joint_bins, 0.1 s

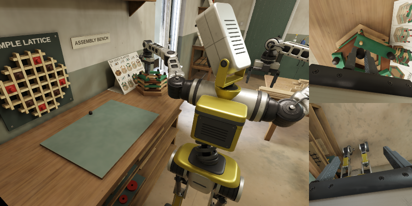R joints 129 39 -99 104 -57 97 -115, 378 -142 295, 0 0 -100, 0 -100 0, 110. L joints 104 26 89 38 78 97 96, 441 619 199, 0 0 -100, 33 94 0, 21. Torso joints 402. Base. Camera -659 -21 632, 77 40 -49, 47 -88 3

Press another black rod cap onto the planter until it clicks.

128 128 128 128 128 128 128 255 127 127 129 132 128 126 125 29 128 128 128 128
